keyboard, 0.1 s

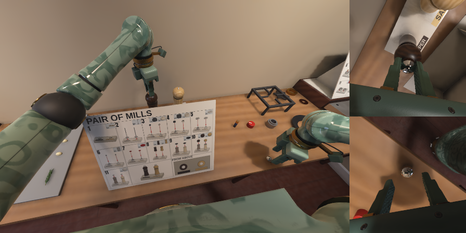R 412 486 195, 0 100 0, -51 0 -86, 50. L -106 336 415, 0 100 0, 53 0 -85, 24. Base. Head -9 51. Camera 545, 0 77 63, 100 0 0

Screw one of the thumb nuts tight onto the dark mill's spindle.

L> x24
